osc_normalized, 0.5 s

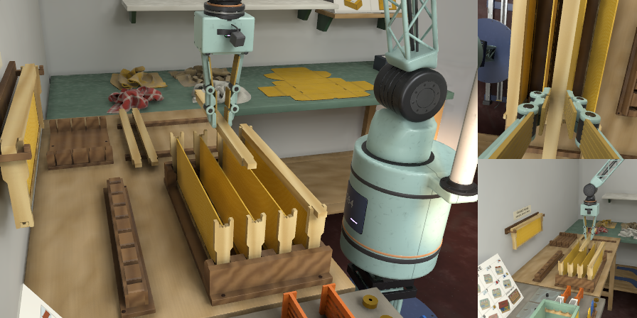R 540 26 223, 1 -3 -100, 100 10 1, 24. Base. Camera 743 1097 621, -21 -88 -42, -98 21 4

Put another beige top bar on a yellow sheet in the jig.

[-0.217, 0.661, -0.050, 0.000, 0.000, 0.000, 1.00, 0.000, 0.000, 0.000]
